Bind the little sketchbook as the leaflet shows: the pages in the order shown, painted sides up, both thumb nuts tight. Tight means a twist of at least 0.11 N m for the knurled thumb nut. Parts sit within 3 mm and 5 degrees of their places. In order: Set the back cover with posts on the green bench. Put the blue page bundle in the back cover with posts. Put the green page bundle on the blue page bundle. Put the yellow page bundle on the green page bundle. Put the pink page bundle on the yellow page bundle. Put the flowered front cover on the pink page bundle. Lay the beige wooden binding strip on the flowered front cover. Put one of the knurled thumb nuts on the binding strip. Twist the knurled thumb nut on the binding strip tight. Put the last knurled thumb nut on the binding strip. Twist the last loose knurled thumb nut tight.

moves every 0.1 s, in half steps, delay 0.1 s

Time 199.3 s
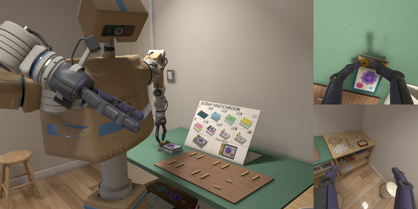C512 R488530361585553494501486401126t500426646i500574647e377510377 L503636643500600500536500593025t500521646i500480647e498513621

L499498498500386500500
L500498500500388500500
L500496500500388500500
L499498498500386500500
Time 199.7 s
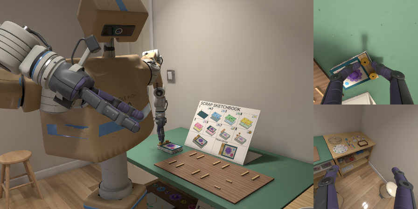C512 R488530361585553494501486401126t500426646i500574647e377510377 L503636643500600500465500594025t500521646i500480647e493513621

L499498498500386500500e461512501
L500498500500386500500
L502496499500388500500
L502498499500386500500
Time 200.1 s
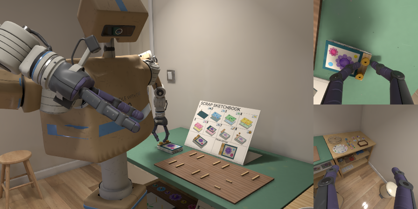C512 R488530361585553494501486401126t500426646i500574647e377510377 L503636643500600500404500529025t500521646i500480647e483517622

L500498500500388500500
L500498500500388500500
L501498497498388501500
L501498497498386501500
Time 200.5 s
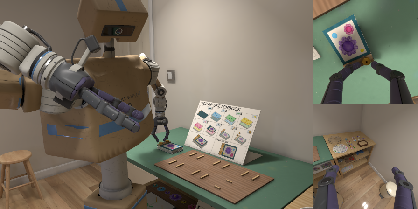C512 R488530361585553494501486401126t500426646i500574647e377510377 L503636643500600500414500450025t500521646i500480647e477521621

L500498500500388500500
L500498500500386500500
L500496500501388502500
L501498497501396502500
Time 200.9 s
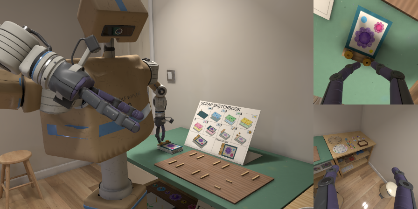C512 R488530361585553494501486401126t500426646i500574647e377510377 L503636643501600500478500403025t500521646i500480647e471527620

L501498497500432500500
L502498499500472500500
hold
L502498499
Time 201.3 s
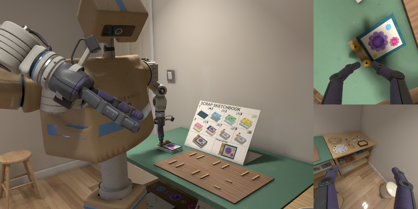C512 R488530361585553494501486401126t500426646i500574647e377510377 L503636643500600500519500402025t500521646i500480647e470529620

Lt500496500i500505500
L501500497
L500504496t500496500i500505500
Lt500496500i500505500
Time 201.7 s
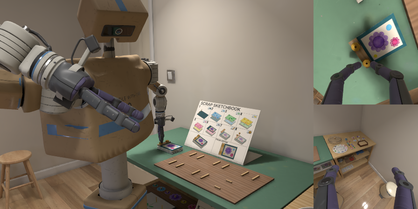C512 R488530361585553494501486401126t500426646i500574647e377510377 L503636642500600500518500402018t500517646i500483647e470529620

L501500497t500496500i500505500
Lt500496500i500506500
Lt500497498i500507497
L501504497t500496498i500509496
L501508497500508500500t500494498i500511496
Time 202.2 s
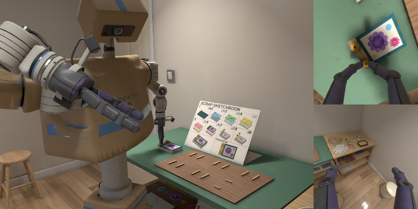C512 R488530361585553494501486401126t500426646i500574647e377510377 L503636642500600500518500402008t500513645i500488647e470529620

L501506497500546500500t500494499i500511497
L501506497500588500500i500512496
L501508497498608501500t500494498i500513495
L500508500498616501500t500493497i500514494
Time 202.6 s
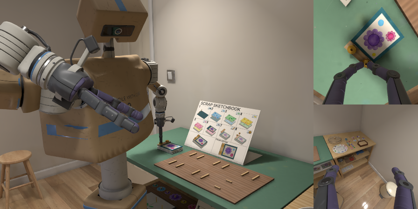C512 R488530361585553494501487401126t500426646i500574647e377510377 L503636642500600501488501401006t500511645i500489646e471527620

L500508500498614501500i500515494
L500508500500616500500t500491497i500516493
L500508500500616500500t500490496i500518492
L500508500500616500500
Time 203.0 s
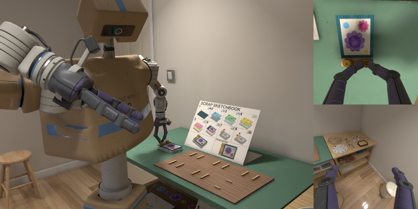C512 R488530361585553494501487401126t500426646i500574647e377510377 L503637642501600500414500450006t500511645i500489646e479520622

L499508503500616500500t500489495i500520491
L499508503501614502500t500488495i500521490
L501508502501614502500t500487494i500522489e534494501
L502508504500614500500t500486494i500523489
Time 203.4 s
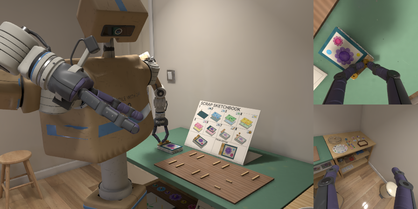C512 R488530361585553494501487401126t500426646i500574647e377510377 L503637641500600500402500519006t500511645i500489646e485517622

L502508504500614500500i500524488
L502508504500616500500t500485493i500526487
L503508505500614500500
L504508505500616500500t500483492i500528485
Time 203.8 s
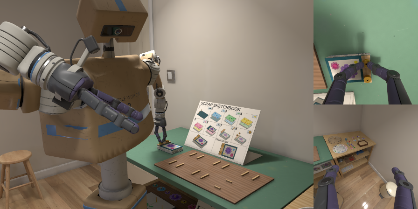C512 R488530361585553494501487401126t500426646i500574647e377510377 L502637641500600500447500585005t500511645i500489646e491515622

L504508505500616500500
L504508505500614500500t500482491i500530483
L505508502500614500500
L505508502502616499500e525506497
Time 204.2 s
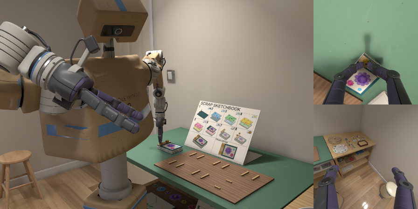C512 R488530361585553494501487401126t500426646i500574647e377510377 L502637642499600500536501593005t500511645i500489646e500514621

L505508502499614498500
L505508502499614498500
L506508499500616500500
L506508499500618500500
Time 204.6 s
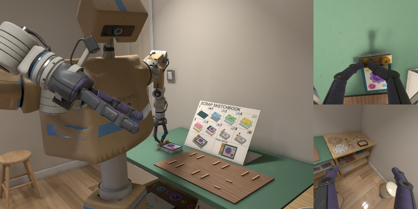C512 R488530361585553494501487401126t500426646i500574647e377510377 L502637642500600500592500539005t500511645i500489646e505514620

L506508499499616498500
L506508499499616498500
L504508498500616500500
L504508498498614501500e513512498
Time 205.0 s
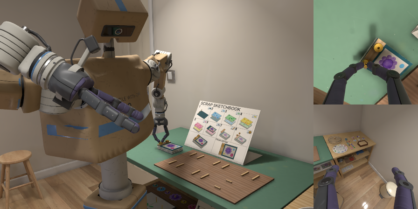C512 R488530361585553494501487401126t500426646i500574647e377510377 L502637642500600501595500467005t500511645i500489646e508515619

L504508498498614501500e508508498
L504506498498608501500
L503500496499570498500t500488494i500522489
L501492497499520498500t500500499i500505497
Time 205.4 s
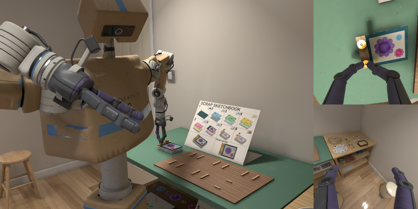C512 R488530361585553494501487401126t500426646i500574647e377510377 L503637642500600500543501410005t500511645i500489646e510515618

L502490499500462500500t500509501i500492500
L498492501500414500500t500510501i500489500
L499496498500392500500i500489502
L499498498500388500500i500495501
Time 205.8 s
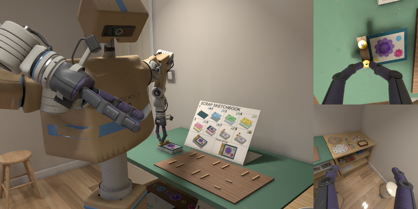C512 R488530361585553494501486401126t500426646i500574647e377510377 L503636642500600500559500419017t500518645i500484646e509514618

L499498498500388500500e480496505
L499498498500388500500
L500498500500388500500
L500498500501386502500
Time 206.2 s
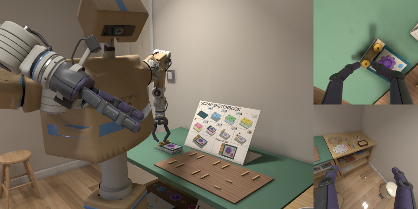C512 R488530361585553494501486401126t500426646i500574647e377510377 L503636642500600500600500498025t500521646i500480647e505513620

L500496500500386500500e473494504
L501498497500388500500
L499498498500388500500
L499498498500388500500
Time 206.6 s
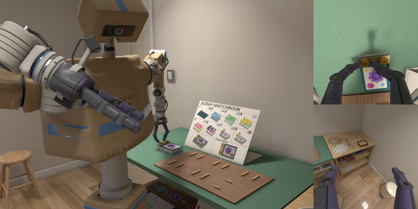C512 R488530361585553494501486401126t500426646i500574647e377510377 L503636642500600500576500565025t500521646i500480647e501513620

L500496500500386500500e467502505
L500498500501386502500
L500498500500386500500
L500498500500390500500
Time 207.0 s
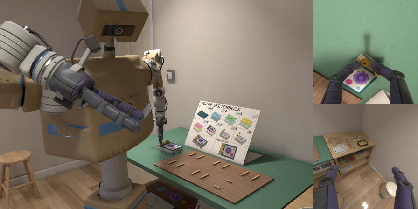C512 R488530361585553494501486401126t500426646i500574647e377510377 L503636642500600500504500600025t500521646i500480647e495513621

L499496498500386500500
L501496497500388500500
L502498499500388500500e463518502
L500498500500386500500
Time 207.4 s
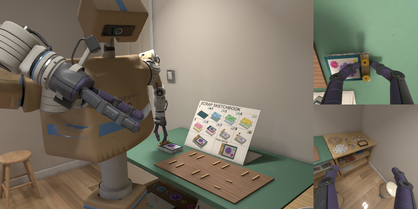C512 R488530361585553494501486401126t500426646i500574647e377510377 L503636642500600500423500564025t500521646i500480647e486515622

L499498498500388500500
L499498498500386500500
L502498499500388500500
L502498499500388500500
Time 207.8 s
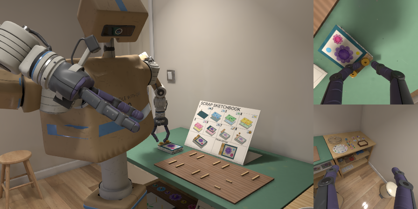C512 R488530361585553494501486401126t500426646i500574647e377510377 L503636642500600500400500498025t500521646i500480647e480518622

L500498500500386500500
L500498500500390500500
L499498498500390500500
L500498500500386500500
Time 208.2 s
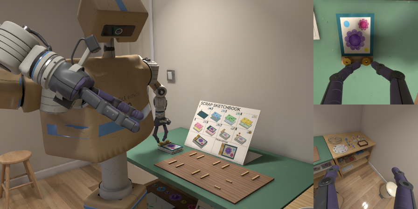C512 R488530361585553494501486401126t500426646i500574647e377510377 L503636642500600500440500420025t500521646i500480647e473524621

L502496499500386500500
L501498497500396500500
L501498497500434500500
hold
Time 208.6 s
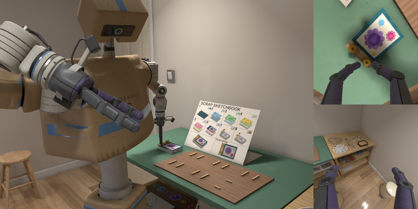C512 R488530361585553494501486401126t500426646i500574647e377510377 L503636642501600500513500401025t500521646i500480647e469530619

hold
L500498500500500500500
Lt500495500i500505500
L503502496
L505504496t500495500i500505500
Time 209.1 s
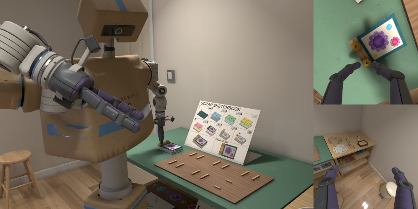C512 R488530361585553494501486401126t500426646i500574647e377510377 L503636642501600500518500402023t500520646i500480647e469530619

L503502496t500495500i500505500
Lt500495500i500505500
Lt500495500i500505500
L499500498t500495498i500508497
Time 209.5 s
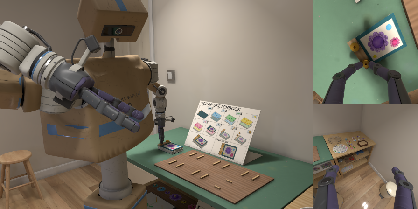C512 R488530361585553494501486401126t500426646i500574647e377510377 L503637642501600500518500402011t500513646i500486647e469530619

L501504497i500508496
L502508499500508500500t500494498i500511496
L502506499500546500500t500495498i500511496
L502506499500586500500t500494498i500513496
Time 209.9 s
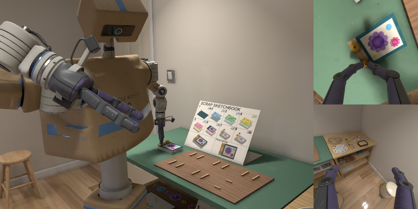C512 R488530361585553494501487401126t500426646i500574647e377510377 L503637642501600500516500401006t500510645i500488646e469530619

L502508499499610503500t500493498i500514495
L502508499499614503500t500492497i500515494
L500508500500614500500
L500508500500616500500t500490496i500517493
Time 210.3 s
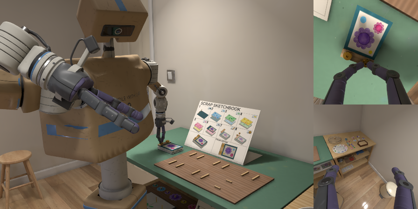C512 R488530361585553494501487401126t500426646i500574647e377510377 L503637641500600500449500414005t500510645i500488646e474525621

L500508500500614500500i500518492
L501508502498614501500t500489495i500520491
L501508502498616501500
L501508502500612500500t500487494i500522490
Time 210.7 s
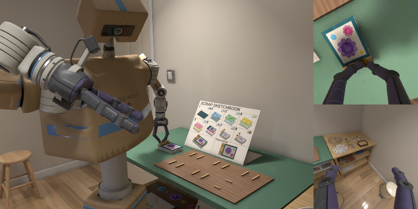C512 R488530361585553494501487401126t500426646i500574647e377510377 L503637641500600500401500489005t500510645i500489646e482519622

L501508502500614500500t500486494i500523489
L501508502500614500500e531494500
L502508504500616500500t500485493i500525488
L502508504500616500500t500484492i500526486
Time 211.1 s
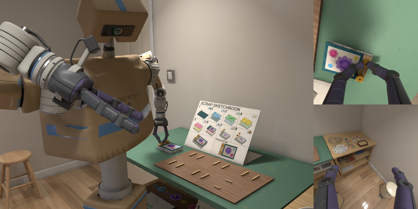C512 R488530361585553494501487401126t500426646i500574647e377510377 L503637641500600500417500556005t500510645i500489646e487516622

L504508503500616500500t500483492i500527486
L504508503500616500500t500482491i500529485
L504508503500616500500i500530484
L505508502500616500500t500481490i500531483
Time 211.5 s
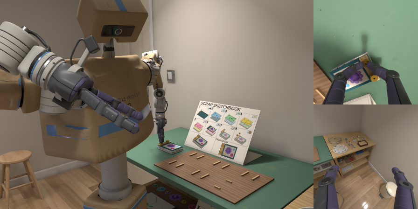C512 R488530361585553494501487401126t500426646i500574647e377510377 L503637641500600500485500599005t500510645i500488646e494514621

L505508502502616499500
L505508502502614499500e525504497
L504508500499614498500
L504508500499616498500
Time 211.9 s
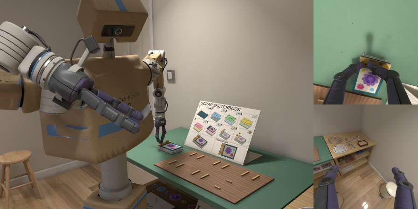C512 R488530361585553494501487401126t500426646i500574647e377510377 L502637641499600500562500579005t500510645i500488646e500514620

L504508500500614500500
L506508499500614500500
L504508500500616500500
L504508498499616498500
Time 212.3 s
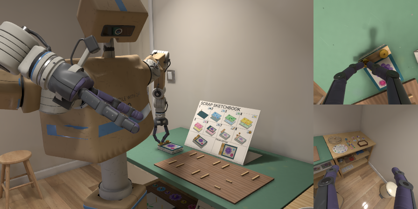C512 R488530361585553494501487401126t500426646i500574647e377510377 L503637642499600500600501499005t500510645i500488646e507515619

L504508498499616498500
L504508498498616501500e513512498
L504508498498616501500e508508498
L504506498500608500500i500530483
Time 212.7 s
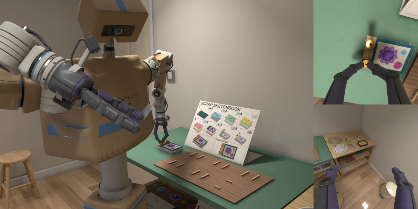C512 R488530361585553494501487401126t500426646i500574647e377510377 L503637642500600500567501426005t500510645i500489646e509515619

L502500499499570498500t500488494i500522489
L502492499497520499500t500501499i500505497
L502492499498464501500t500510501i500492500
L501492497500418500500t500511501i500490501
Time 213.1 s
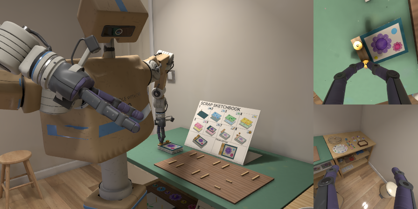C512 R488530361585553494501486401126t500426646i500574647e377510377 L503637642500600500533500406005t500511645i500489646e510515618

L499496498502396499500i500489502
L499496498502392499500
L499498498500394500500t500501500i500498500
L500498500500390500500t500499500e476494505
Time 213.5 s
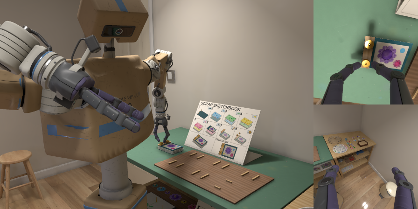C512 R488530361585553494501486401126t500426646i500574647e377510377 L503636641500600500584500445025t500522646i500480647e508514619

L500498500500392500500t500499500
L499496498500392500500
L499498498500394500500
L500498500500394500500
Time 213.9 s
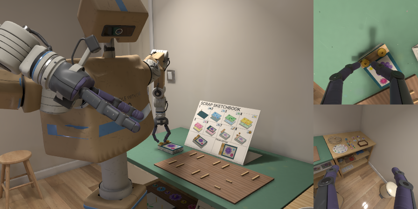C512 R488530361585553494501486401126t500426646i500574647e377510377 L503636641500600500595500531025t500521646i500479647e502513620

L500498500500394500500
L500498500500392500500e473500504
L499498498500394500500
L499498498500392500500
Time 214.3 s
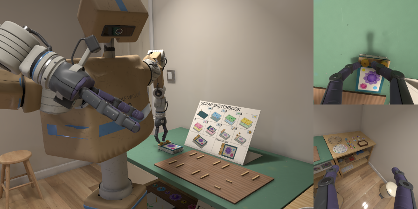C512 R488530361585553494501486401126t500426646i500574647e377510377 L503636642500600500555500583025t500521646i500479647e499513621

L500496500500394500500e469506504
L502496499498392501500
L500498500498392501500
L500498500501392502500
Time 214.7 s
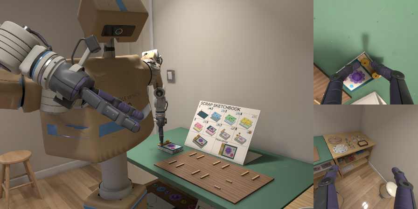C512 R488530361585553494501486401126t500426646i500574647e377510377 L503636641500600500471500596025t500521646i500479647e491514621

L499498498501394502500
L501496497500392500500
L501498497500394500500e462516500
L500498500500394500500
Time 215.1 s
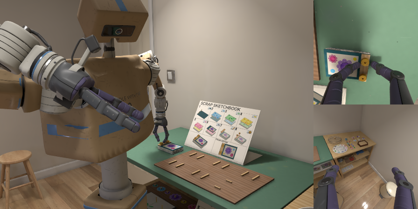C512 R488530361585553494501486401126t500426646i500574647e377510377 L503636642500600500413500549025t500521646i500479647e484517622

L500498500500392500500
L500498500500400500500
L502498499500438500500
hold
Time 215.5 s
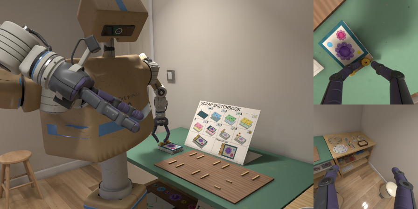C512 R488530361585553494501486401126t500426646i500574647e377510377 L503636642500600500402500478025t500521646i500479647e478520621

L501498497500496500500
hold
hold
L501502497
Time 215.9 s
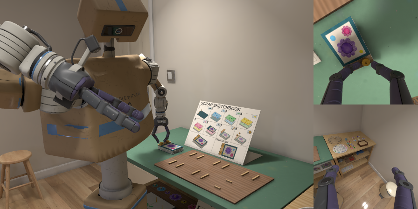C512 R488530361585553494501486401126t500426646i500574647e377510377 L503636641500600500404500473025t500521646i500479647e478520621

L500508496t500495500i500505500
L500506496
Lt500495500i500505500
L501498497t500498500i500505500
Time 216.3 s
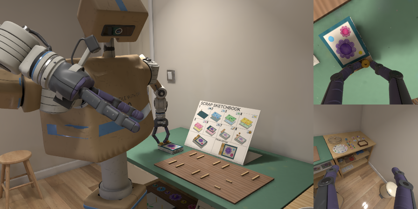C512 R488530361585553494501486401126t500426646i500574647e377510377 L503637641500600500404500474018t500517646i500482647e478521621

Lt500495498i500509497
Lt500495498
L501500497t500493498i500509497
L501506497
L502510499500508500500
L502510499500546500500
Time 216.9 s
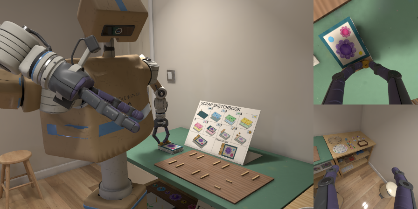C512 R488530361585553494501487401126t500426646i500574647e377510377 L503638641500600500403500475015t500515646i500484646e479522622

L502508499500588500500
L502508499500610500500
L502508499500618500500
L502508499498618501500
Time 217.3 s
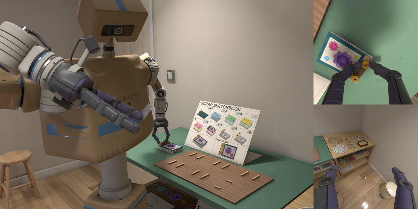C512 R488530361585553494501487401126t500426646i500574647e377510377 L503638641500600500410500544016t500516646i500484646e485518622

L504506498498618501500t500493497i500511496
L504506498500618500500t500491497i500512496
L502504499500614500500t500489496i500513496e530498499
L502504499500592500500
